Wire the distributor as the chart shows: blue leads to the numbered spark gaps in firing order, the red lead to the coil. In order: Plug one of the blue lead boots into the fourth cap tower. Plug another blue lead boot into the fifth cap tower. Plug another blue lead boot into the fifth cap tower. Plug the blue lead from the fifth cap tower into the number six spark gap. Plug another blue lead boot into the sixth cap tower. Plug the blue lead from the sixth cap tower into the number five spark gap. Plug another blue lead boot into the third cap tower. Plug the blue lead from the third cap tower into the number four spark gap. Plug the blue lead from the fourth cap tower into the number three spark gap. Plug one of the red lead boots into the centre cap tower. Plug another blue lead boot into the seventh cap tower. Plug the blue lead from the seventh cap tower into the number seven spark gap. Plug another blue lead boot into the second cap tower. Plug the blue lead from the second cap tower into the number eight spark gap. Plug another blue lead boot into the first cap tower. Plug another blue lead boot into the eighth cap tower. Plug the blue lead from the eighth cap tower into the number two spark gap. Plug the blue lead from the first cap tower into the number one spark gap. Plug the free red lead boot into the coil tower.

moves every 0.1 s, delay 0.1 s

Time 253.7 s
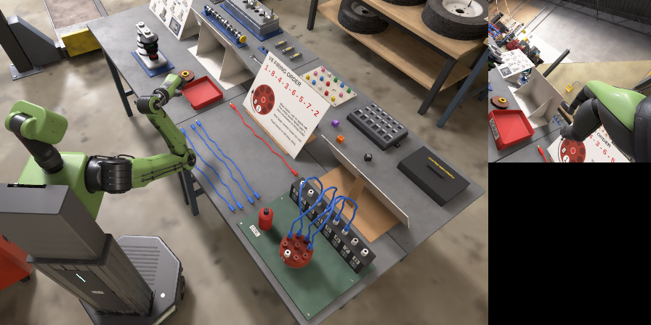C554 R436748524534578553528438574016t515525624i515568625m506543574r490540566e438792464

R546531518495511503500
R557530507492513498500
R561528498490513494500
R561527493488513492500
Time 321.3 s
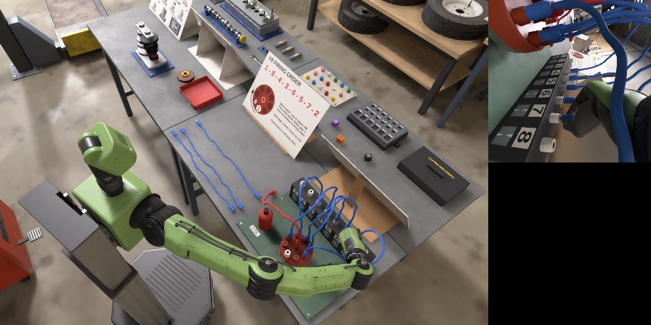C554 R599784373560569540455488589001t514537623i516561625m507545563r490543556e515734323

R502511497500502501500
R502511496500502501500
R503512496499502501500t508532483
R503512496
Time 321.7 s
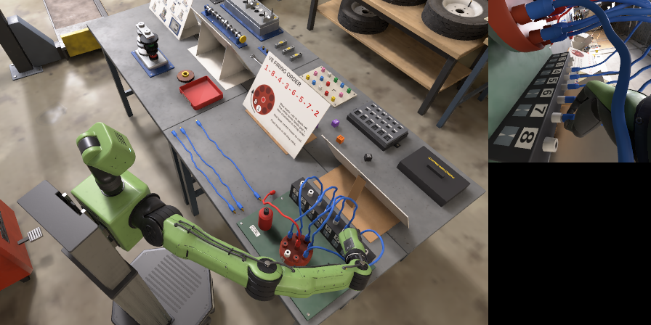C554 R599785373561569538457488590000t513539623i515563625m507545563r490543556e515735323

R503511495t507533481i509459478
hold
R503509496499501501500
hold
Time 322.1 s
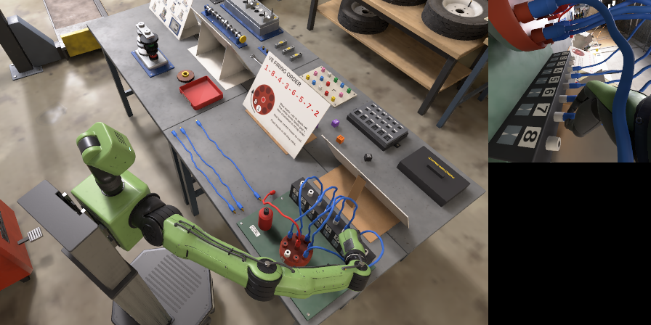C554 R599786372562569537458488590000t513540622i515565625m507545563r490543556e515735323

hold
R502507498t507531483i509459479
R502505499500500500500t505521490i506466485m500500502r500499502
R502504499t503503499i502485496m500499507r500499505
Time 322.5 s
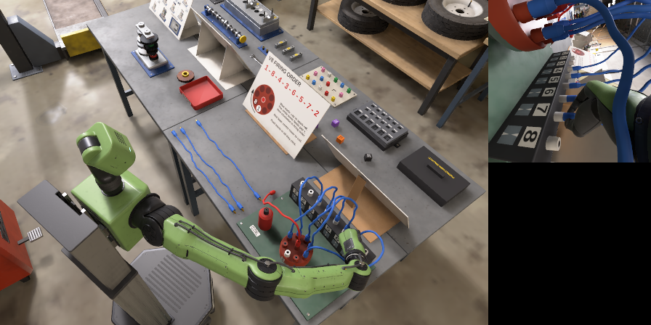C554 R599786372561569538458488590000t513540622i515565625m507545563r490543557e515735323

Rt502488502i501500500r500497507
Rt502486502i500502500m499499509r500498508
Rt502486502r500499506
Rt500494501m500499503r500500505
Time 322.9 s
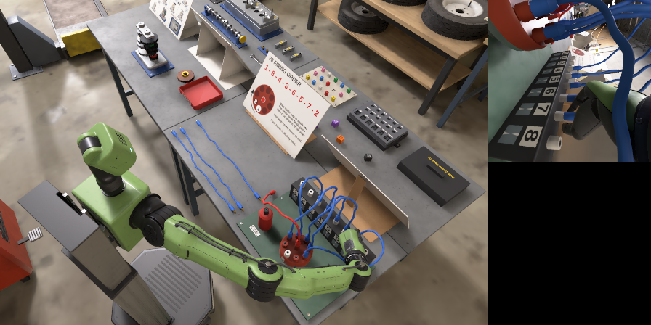C554 R599787372561569538458488590012t515529624i515569626m506543572r490540564e515735323

Rt500499501m500501501
Ri500496499
Ri500495500m500501501
hold
R500501501i501494499r499500500
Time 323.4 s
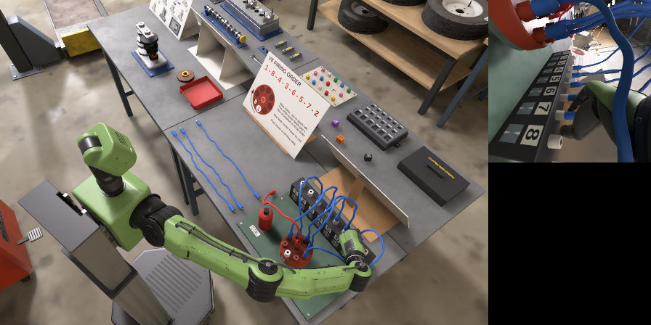C554 R599787372562569537458488590016t515526625i515570626m506544574r490540567e515735323

R498496502500497500500
R497495501i501494499
R498496501500498500500i500495499
Rr501500499
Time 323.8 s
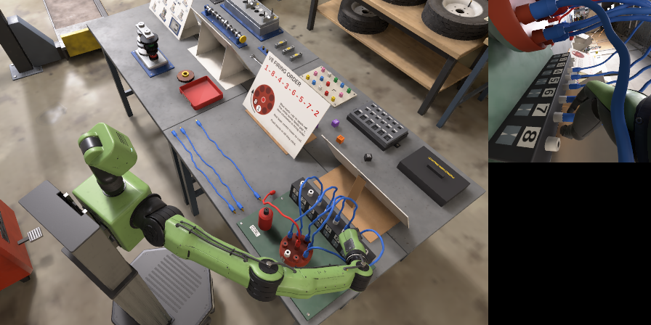C554 R599786373560569539456488589014t515526625i515566625m506544574r489540567e515735323

hold
hold
hold
Ri500498499
Ri500498500
Ri500499500
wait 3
R494490495500494500500
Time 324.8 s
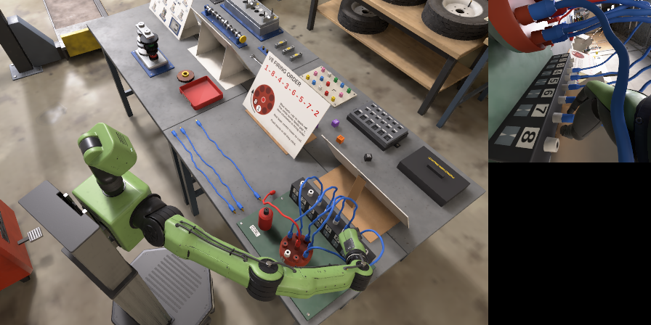C554 R599785373560569539455488589014t515526625i515566625m506544574r490540566e515734323

R490479491500489500500i500499499
R493465491501491499500
R498456492504495499500i500501500e500488503
R497456488506496499500i500502501
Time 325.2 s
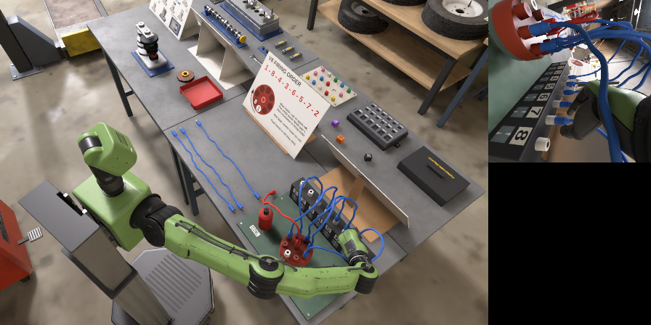C554 R596778370556569546447488584013t515526625i515565625m506544574r490540566e515731324

R494465482508496499500
R490475480509494499500
R485487482509493500500
R489494490
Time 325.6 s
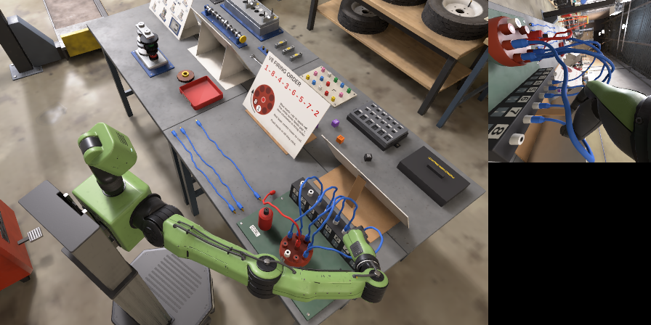C554 R594762364554563556441480578014t515526625i515567626m506544574r490540566e514730323

hold
hold
R499500501500500500500
hold
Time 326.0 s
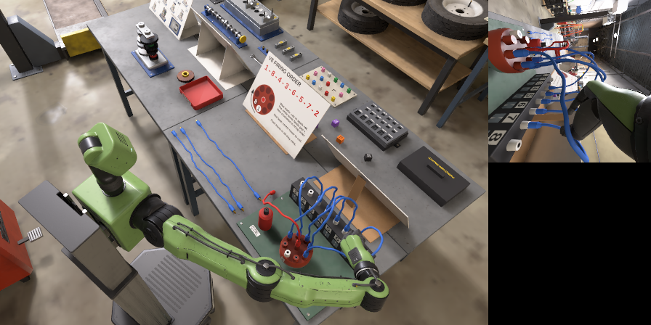C554 R591760362551560561438477575014t515526625i515567626m506544574r490540566e514732322

B493500502
B480500505
B466500509
B454500512
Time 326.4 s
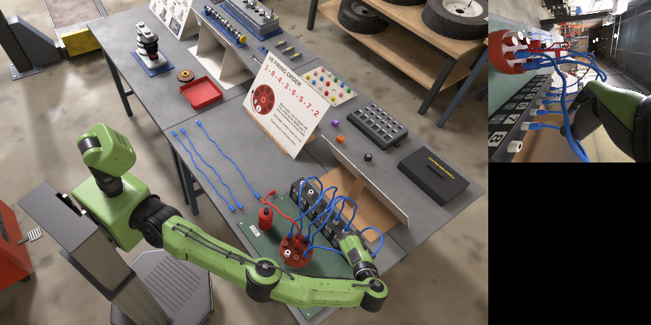C554 R590761361551561561437477574014t515526625i515567626m506544574r490540566e512732320

B444499514
B438499516
R500500500 B436499516
Rt500501499 B438499515
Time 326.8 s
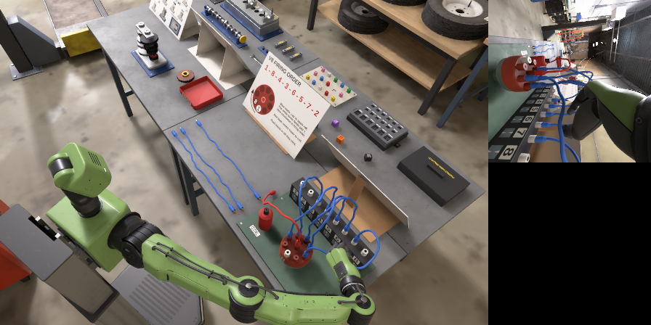C554 R575760348548560564434477572014t515526625i515567626m506544574r490540566e498732303

B442499515
B450499513
B461499509
B475500505
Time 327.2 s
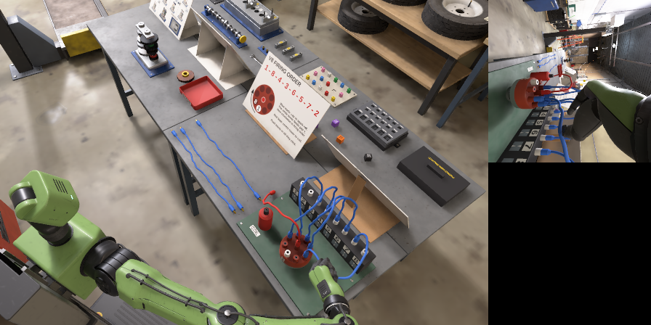C554 R563760338546560566432477569013t515527624i515567626m506544574r490540566e490732292

hold
hold
hold
hold
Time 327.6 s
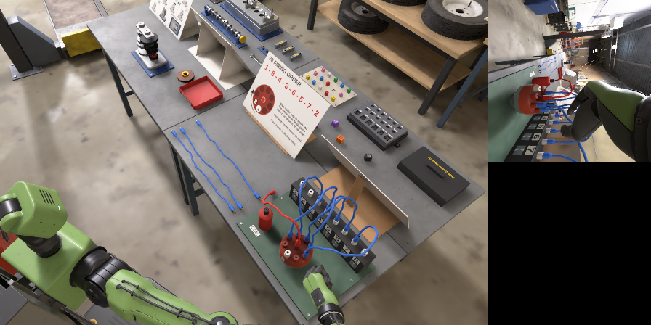C554 R560760334545560566431477569013t515527624i515567626m506544574r490540566e487732288

hold
hold
hold
hold
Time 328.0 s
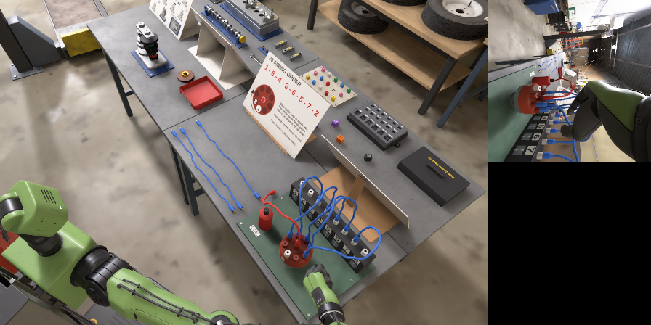C554 R560760335545560566431477569013t515527624i515567626m506544574r490540566e487732288

hold
hold
hold
hold
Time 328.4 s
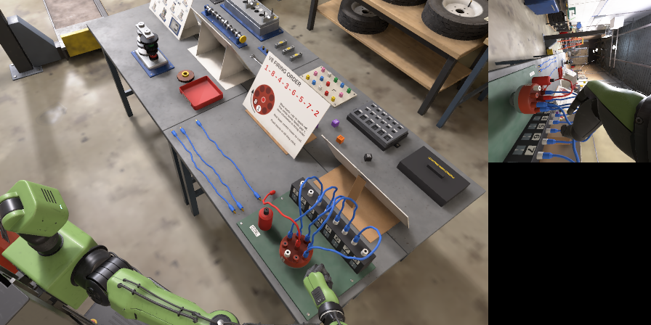C554 R560760335545560566431477569013t515527624i515567626m506544574r490540566e487732288

R488495506502494503500
R474489512505488507500
R462484517506482510500
R454482520506478511500
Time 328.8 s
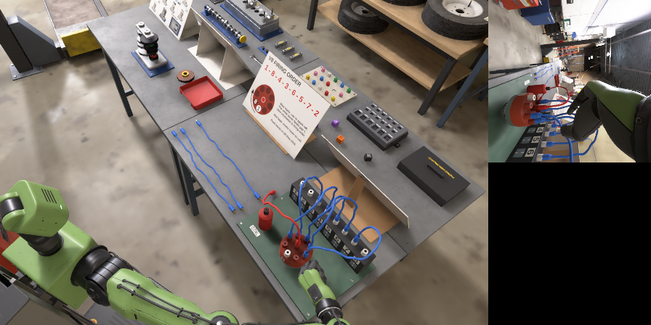C554 R553758338534560573426469560013t515527624i515567626m506544574r490540566e487732288

R449482523505476511500
R447483525505475510500t500499501i500501500
R447485528504476508500
R448487530503478506500t500498500i500502500
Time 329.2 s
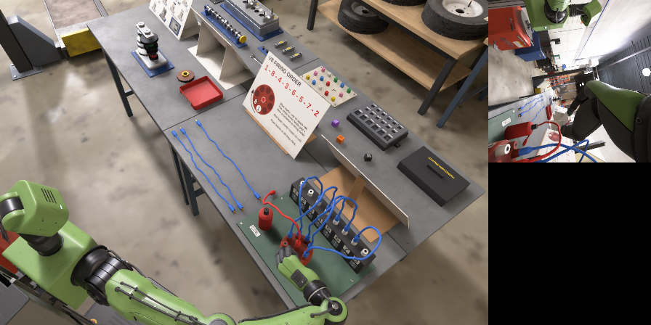C554 R531750348499557582416455530014t515527624i515567626m506544574r490540566e486731287

R451490532502481504500
R455493531502485502500
R464497528502490501500
R474499524502495500500
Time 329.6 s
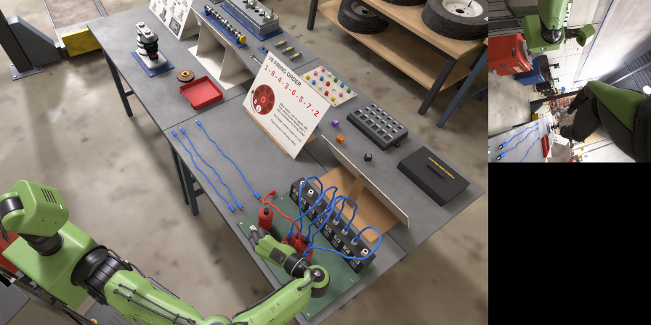C554 R511746361476554580413451507016t515525624i515569626m506544574r490540566e486731286

R486500515502498500500
hold
hold
hold
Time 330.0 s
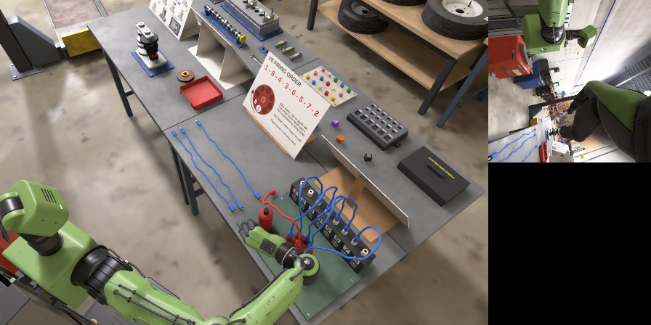C554 R506746366474553581413450504016t515525624i515569626m506544574r490540566e486731285

hold
hold
B498500505
B495500513
B492500524
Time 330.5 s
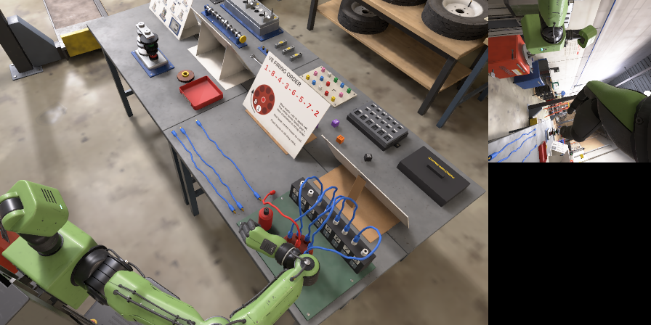C554 R505746367473553581413450503016t515525624i515569626m506544574r490540566e486732286

B488500534
R499500501 B485499544
R499500501 B482499553
R498500501 B479499560
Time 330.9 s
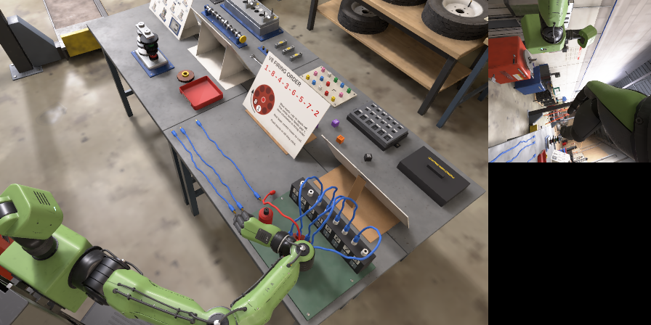C554 R498746377465553577413450494016t515525624i515569626m506544574r490540566e487732296

B476499566
B474498573
B473498579
B472498582
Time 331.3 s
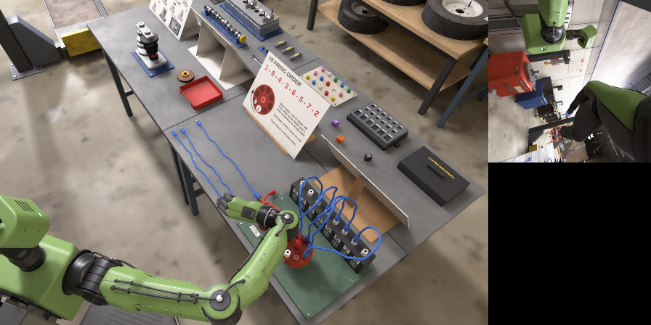C554 R484746391452553570416450480016t515525624i515569626m506544574r490540566e488732307

B471498583
B470497585
B470497586
B470497583
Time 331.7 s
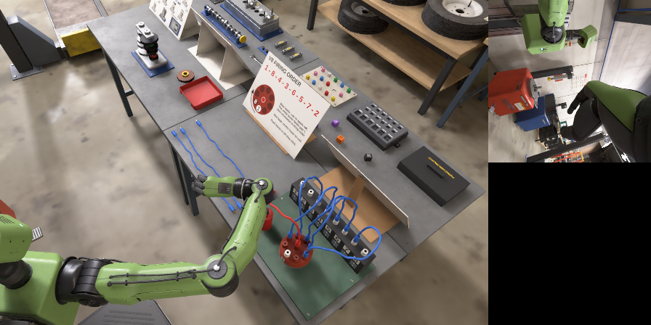C554 R461746407437553557423450460016t515525624i515569626m506544574r490540566e485732327

B471498580
B472498577
B474498573
B476498568
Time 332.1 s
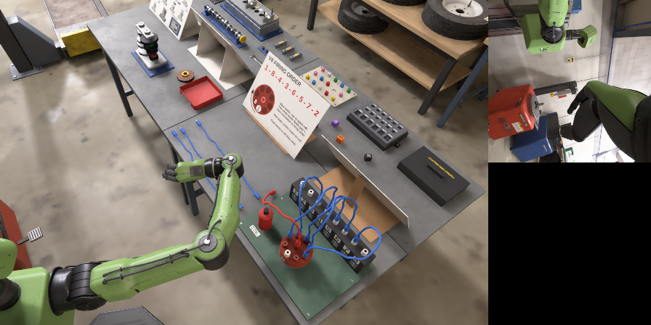C554 R436746416425553540434450443016t515525624i515569626m506544574r490540566e477732344

B479498560
B481499552
B484499543
B487499535
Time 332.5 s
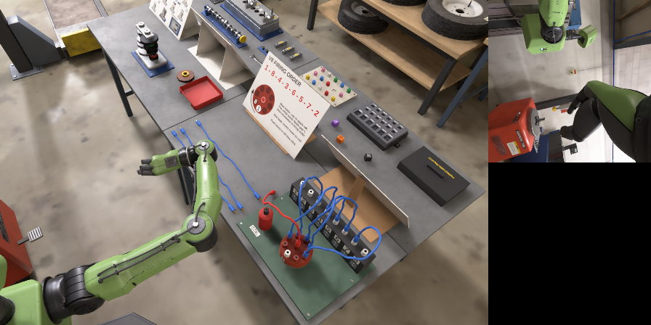C554 R415746420419553526446450432016t515525624i515569626m506544574r490540566e469731356

B491499526
R501500501 B495499516
hold
hold
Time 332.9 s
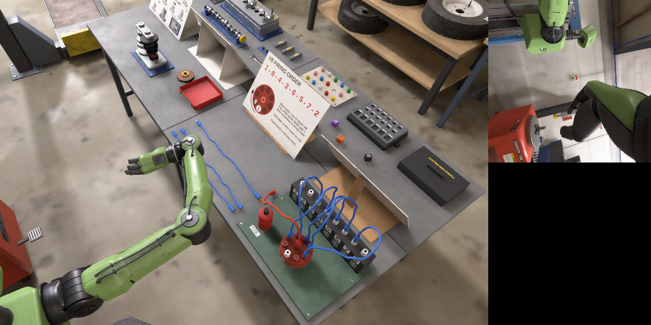C554 R406746420417553520451450428016t515525624i515569626m506544574r490540566e465731361

hold
hold
R497500501500501500500 B500500500
R485504507501505501500
